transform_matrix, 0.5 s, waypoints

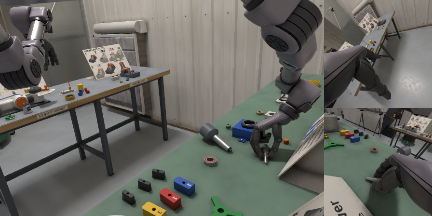R 125 -512 19, -37 18 -91, 44 90 0, 15, tips 15 32 125, 22 61 125, 5 62 125, -11 40 66, -27 37 60. L 574 244 294, 0 0 -100, -100 0 0, 96, tips 15 12 123, 26 -105 124, 5 -106 125, -16 -106 122, -40 -102 103. Base. Camera -506 -151 455, 93 -6 -36, -10 -99 -8
right matrix: -0.820 0.438 -0.369 0.125 0.397 0.899 0.184 -0.512 0.412 0.004 -0.911 0.019; gripper: 0.015; thumb: 0.015 0.032 0.125; index: 0.022 0.061 0.125; middle: 0.005 0.062 0.125; ring: -0.011 0.040 0.066; little: -0.027 0.037 0.060
left matrix: 0.000 -1.000 0.000 0.574 -1.000 0.000 0.000 0.244 0.000 0.000 -1.000 0.294; gripper: 0.096; thumb: 0.015 0.012 0.123; index: 0.026 -0.105 0.124; middle: 0.005 -0.106 0.125; ring: -0.016 -0.106 0.122; little: -0.040 -0.102 0.103
base: 0.000 0.000 0.000

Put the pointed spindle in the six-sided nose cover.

right matrix: -0.819 0.438 -0.370 0.125 0.398 0.899 0.183 -0.512 0.413 0.003 -0.911 0.019; gripper: 0.000; thumb: 0.019 0.067 0.109; index: 0.020 0.043 0.119; middle: 0.005 0.045 0.117; ring: -0.011 0.040 0.063; little: -0.027 0.037 0.058
left matrix: 0.000 -1.000 0.001 0.574 -1.000 0.000 0.000 0.244 0.000 -0.001 -1.000 0.294
